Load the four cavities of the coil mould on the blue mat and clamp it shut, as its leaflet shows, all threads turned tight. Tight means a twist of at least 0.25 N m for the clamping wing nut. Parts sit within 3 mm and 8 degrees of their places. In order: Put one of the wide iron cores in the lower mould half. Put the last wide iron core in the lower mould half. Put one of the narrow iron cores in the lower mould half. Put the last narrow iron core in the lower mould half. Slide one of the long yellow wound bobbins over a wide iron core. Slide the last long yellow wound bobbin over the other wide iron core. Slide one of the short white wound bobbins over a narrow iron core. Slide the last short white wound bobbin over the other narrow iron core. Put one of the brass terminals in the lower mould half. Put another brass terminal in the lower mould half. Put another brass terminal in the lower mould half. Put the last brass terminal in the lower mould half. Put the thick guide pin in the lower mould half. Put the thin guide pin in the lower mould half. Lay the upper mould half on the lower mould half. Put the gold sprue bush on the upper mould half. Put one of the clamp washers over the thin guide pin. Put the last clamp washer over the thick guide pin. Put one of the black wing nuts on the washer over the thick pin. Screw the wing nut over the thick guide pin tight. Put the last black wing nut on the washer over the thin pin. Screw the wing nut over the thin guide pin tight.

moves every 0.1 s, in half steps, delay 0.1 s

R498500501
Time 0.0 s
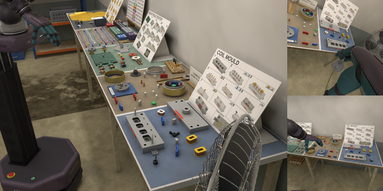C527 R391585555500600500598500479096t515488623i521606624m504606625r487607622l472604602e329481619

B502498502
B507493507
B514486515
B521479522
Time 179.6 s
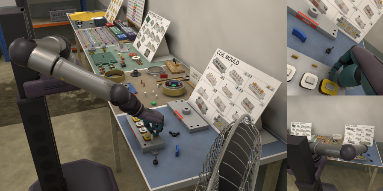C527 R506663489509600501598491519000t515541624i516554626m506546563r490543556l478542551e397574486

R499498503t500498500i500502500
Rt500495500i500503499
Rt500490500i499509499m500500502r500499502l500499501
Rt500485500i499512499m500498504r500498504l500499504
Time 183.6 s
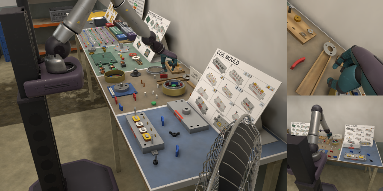C527 R530652631505600502592495539013t515527624i515566625m507543574r490540566l478539560e452532592

R523498664500494500500
R523498664500494500500
R522498662500494500500
R522496662500494500500
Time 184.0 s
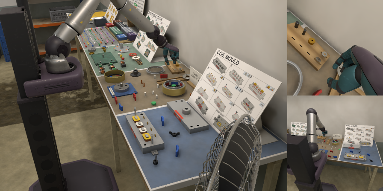C527 R535652661504600501590496543013t515527624i515566625m507543574r490540566l478539560e450543614

R524496661500492500500
R524496661500492500500
R522498655
R520500641500494500500
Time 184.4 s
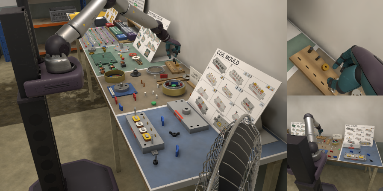C527 R539652684503600501589497546013t515527624i515566625m507543574r490540566l478539560e450553625

R515506617
R511516585502496499500
R507522551
R502524525
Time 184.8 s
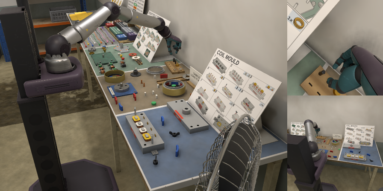C527 R542654704503600501588497548013t515527624i515566625m507543574r490540566l478539560e453574634

R501518508
hold
hold
hold
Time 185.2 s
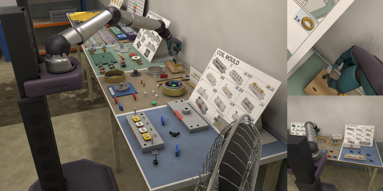C527 R542657705503600501587497548013t515527624i515566625m507543574r490540566l478539560e453577634

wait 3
R500496494
hold
hold
R498498494
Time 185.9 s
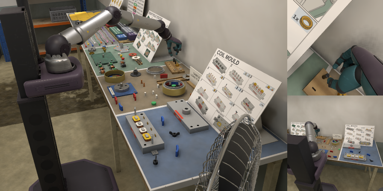C527 R542657705503600501587497548013t515527624i515566625m507543574r490540566l478539560e454576634

hold
hold
hold
R497504499
R497512497
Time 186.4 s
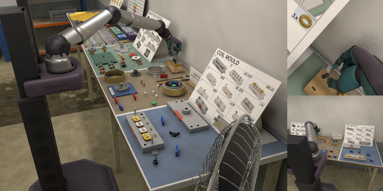C527 R542657705503600501587497548013t515527624i515566625m507543574r490540566l478539560e454576634

R497528497
R497538497
R497538497
R497528499
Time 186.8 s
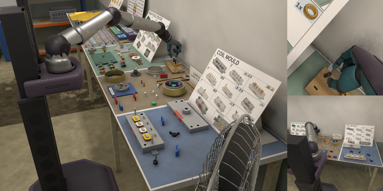C527 R542661705503600501587497548013t515527624i515566625m507543574r490540566l478539560e454579635

R497516497
hold
R499500496
hold
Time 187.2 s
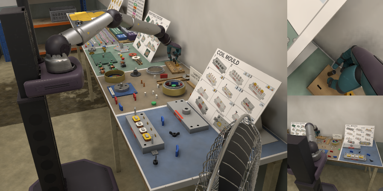C527 R542665705503600501587497548013t515527624i515566625m507543574r490540566l478539560e454581635

hold
Rt500504500i500496500
hold
Rt500504500i500495500
Rt500504500i500495500
Ri501495500
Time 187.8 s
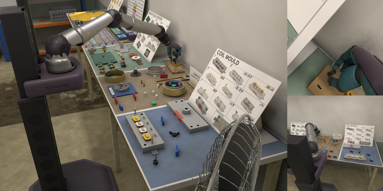C527 R542665705503600501587497548007t515531624i515563625m507543574r490540566l478539560e454581635

Rt500504500i501495500
Rt500504500i501495500
Rt500502500i499500500
Rt501505498i501493497m500500499r500500499
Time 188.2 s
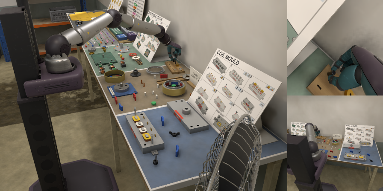C527 R542664705503600501587497548002t515534625i516558626m507543574r490540566l478539560e454581635

Rt501511496i502487495m500500497r500500497l501501498
Rt501516494i503482493l501501497
Ri503484494m500500497r500500497
R497494499m500500497r500500497l501500498
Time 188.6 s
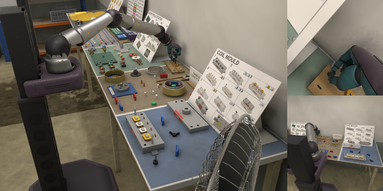C527 R542665705503600501587497548000t515535624i516557625m507543572r490540563l479540557e454581635

R497490499t502516495m500500497r500500497l501500498
R499482498m500500497r500500497l500500498
R499472496
R498458494t503515495m500500497r500501497l500500498
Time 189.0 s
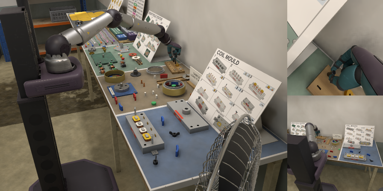C527 R542663705503600501587497548000t514536624i517557625m507543568r490540560l479540555e454579635

R497442491
R491434475500502500500m500500497r500501498l500501498
R485436452500506500500
R476452419500512500500t504515495m500501498r499501498l500501498
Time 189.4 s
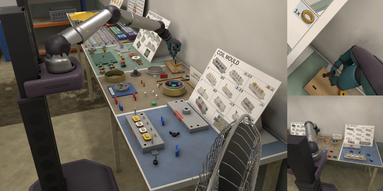C527 R542656704503600502588497548000t514536624i517557625m507543565r490541558l479540553e453574634

R467470387500518500500
R460486361500522500500
R457494346500524500500
R454498338500526500500
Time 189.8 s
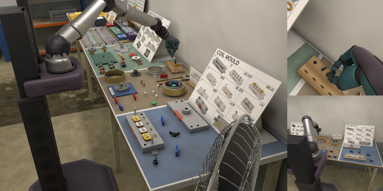C527 R537650689504600502591496541000t515536624i517557625m507544563r490542556l478541551e446556630

R454498336498526501500
R454498336498526501500
R454498336498526501500
R454498336499526503500
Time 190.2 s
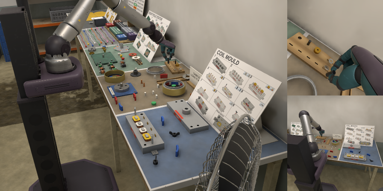C527 R529650659504600501597496525000t515536624i517557625m507544563r490542556l478541551e437540624

R454498338501526502500
R454498338500526500500
R454500338500526500500
R454500336498526501500
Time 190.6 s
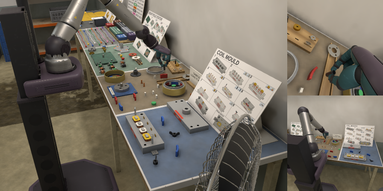C527 R521650633504600501599496511000t515536624i517557625m507544563r490542556l478541551e434532617

R454500336498526501500
R454498336498526501500
R454498338498526501500
R454498338501526502500
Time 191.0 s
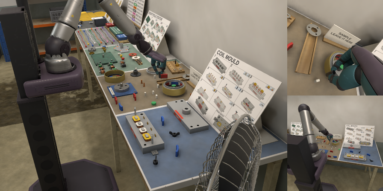C527 R514650610504600500600496498000t515536624i517557625m507544563r490542556l478541551e433528610

R454500338501524502500
R454500338500524500500
R452500339500524500500
R452498339500526500500t504516495m500501499r500501500l500501500e514484425
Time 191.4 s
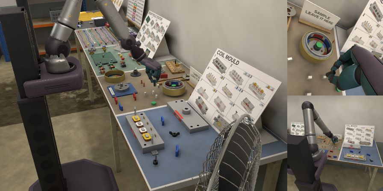C527 R507650584503600500599497484000t515535624i517557625m507544563r490542556l478541551e435523598

R454498338500526500500e515486423
R455500340498526501500e515490421
R454500342498526501500e514492413
R458504354500524500500e516498418
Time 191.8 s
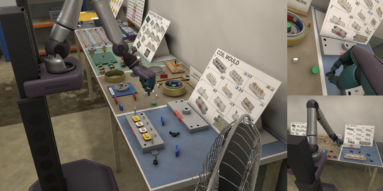C527 R499650558503600499595497470000t516536624i517557625m507545562r490543556l478542551e437520585

R462510373500520500500e520504430
R471522404500516500500
R481532439
R488534466
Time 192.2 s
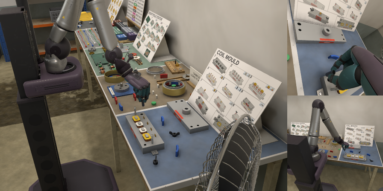C527 R492652535503600499591497458000t516536624i517557625m507545562r490543556l478542551e442522571

R495528485
R496518495
hold
hold
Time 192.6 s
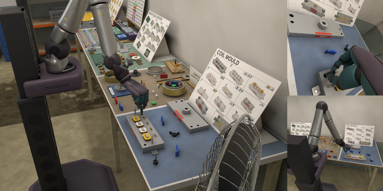C527 R491656532503600498590497457000t516536624i517557625m507545562r490543556l478542551e446524570

hold
hold
hold
R498500501
hold
hold
R498500501
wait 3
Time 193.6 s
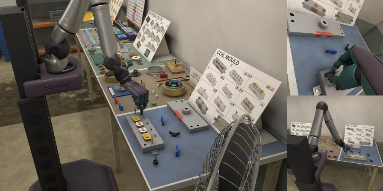C527 R491657532503600498590497457000t516536624i517557625m507545562r490543556l478542551e447525570

hold
R499500498503500503500
R499500496506500504500
R499502496506500506500
R499502498506500504500
R501502497
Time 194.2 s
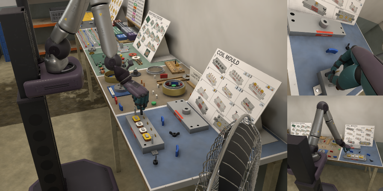C527 R491657532501600501590500457000t516536624i517557625m507545562r490543556l478542551e446524568

R502502499
R500502500
R496502501
hold
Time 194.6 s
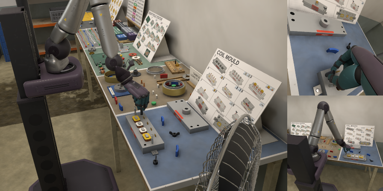C527 R491658532500600502590501457000t516536624i517557625m507545562r490543556l478542551e446524566

R494500500
R497500497
hold
R499504498
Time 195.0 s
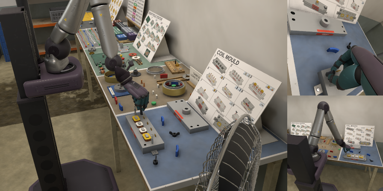C527 R491658532500600502590501457000t516536624i517557625m507545562r490543556l478542551e446525566

R500506500
R498510501
R498510501
R498512501
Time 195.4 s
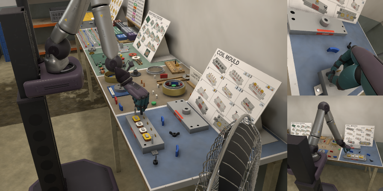C527 R491659532500600502590501457000t516536624i517557625m507545562r490543556l478542551e448525566

R498512501
R498512501
R497510499
R497508499
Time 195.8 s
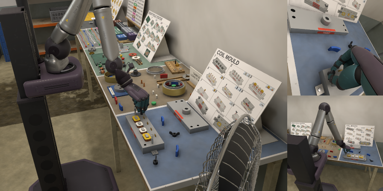C527 R491662532500600502590501457000t516536624i517557625m507545562r490543556l478542551e450527567

R497506499
hold
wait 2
R497498499
hold
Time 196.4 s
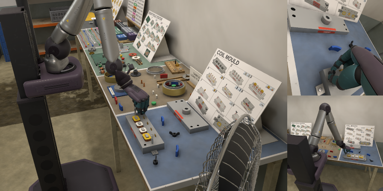C527 R491662532500600502590501457000t516536624i517557625m507545562r490543556l478542551e451528566

hold
R498500501
Rt503514495i502486495
Rt501506498i500493498
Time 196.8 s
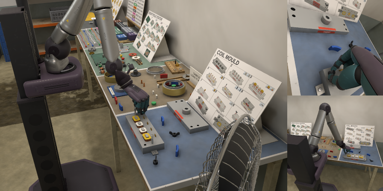C527 R491662532500600502590501457000t516536624i517557625m507545562r490543556l478542551e451528566

Rt500499500i500501500
Rt500497500i500502500
Rt500496500i500504500
Rt500494500i499506499m500500502r500498502l500499501
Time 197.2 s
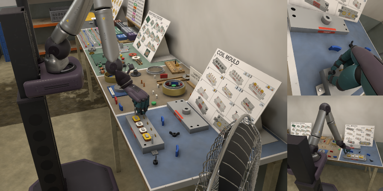C527 R491662532500600502590501457004t516534624i517560626m507545562r490543556l478542551e451528566

Rt499496500m500499506r500498506l501498505
Rr500500505l500499503
Ri499501500m500499504r500500503l501499505
R499496498m499500502r500500502l501499504
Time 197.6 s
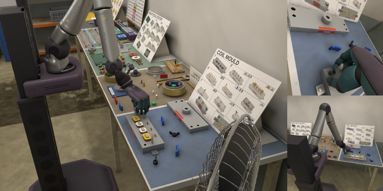C527 R491662532500600502590501457010t515529624i516565625m507544568r490541561l478540555e451528566

R499492498m499500502r500500502
R499478503m500500502r500500502l500499502
R499464504m500500502r500500502
R503458522500496500500m500500502r500500502l500500501
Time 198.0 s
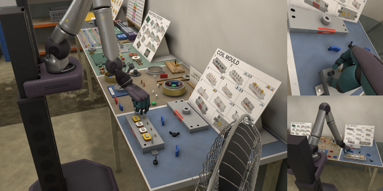C527 R491661532500600502590501457011t515529624i515565625m506544570r490541563l478539559e450527566

R511462543500494500500m500500502r500500502
R522476577500488500500m500500502
R531488608500486500500m500500502r500499501
R540496634499482498500m500500502
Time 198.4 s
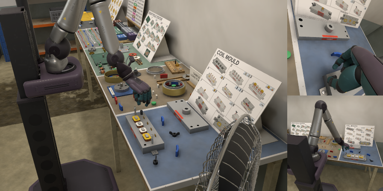C527 R494655542500600502592501461011t515529624i515565625m506544573r490541566l478539559e443522573

R543498648499480498500
R546498656499478498500
R546498656499478498500
R546498658501478497500
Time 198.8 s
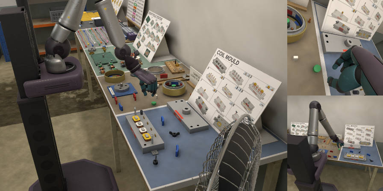C527 R503655567500600501596500472010t515529624i515565625m506544574r490540566l478539559e442524589

R546500658502478499500
R546500658502478499500
R546500658499478498500
R546498658499478498500
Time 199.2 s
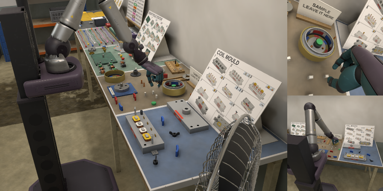C527 R510655589500600502599500483010t515529624i515565625m506544574r490540566l478539559e440526600

R546498658499478498500
R546498656501478497500
R548498655501480497500
R548498655501480497500
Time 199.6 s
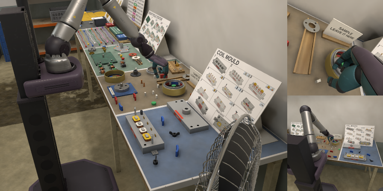C527 R518655615501600501600499495010t515529624i515565625m506544574r490540566l478539559e437532613

R548498655499478498500
R546498656499478498500
R546498656499478498500
R546498656501478497500
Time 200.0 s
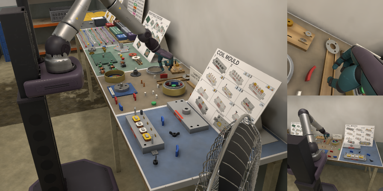C527 R527655644502600500600498509010t515529624i515565625m506544574r490540566l478539559e437542625

R546498656501478497500
R548498655501478497500e534568531
R548498655501478497500
R546498649501480497500
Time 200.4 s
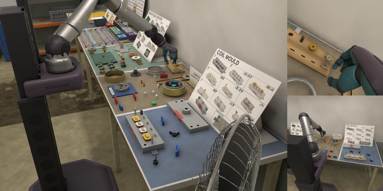C527 R536655670502600500598498521010t515529624i515565625m506544574r490540566l478539559e442553631

R543498642501480497500
R534498624501484497500
R527500596502486499500
R518504564
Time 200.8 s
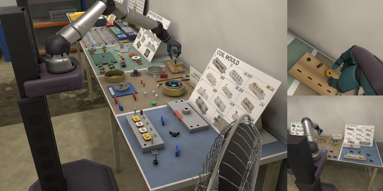C527 R542655690503600500595497530010t515529624i515565625m506544574r490540566l478539559e447563634

R511508532
R505510513
hold
hold
